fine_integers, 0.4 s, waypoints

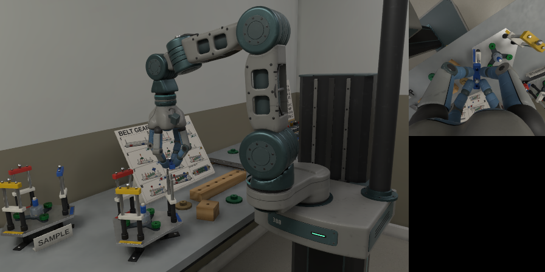R 279 -300 234, -1 0 -100, 29 -96 0, 22, tips 0 -21 156, 20 0 157, 0 20 157, -21 0 156. Base. Camera 853 358 492, -72 -66 -22, -67 75 -4
27876,-30032,23382,31078,4523,-108,2159,0,-2073,15619,2042,0,15683,0,1986,15705,-2130,0,15645,0,0,0

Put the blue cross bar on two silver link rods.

28382,-30077,23176,31061,4437,44,710,0,-787,14991,-116,0,14496,0,-172,14515,-107,0,14497,-2,-1,0
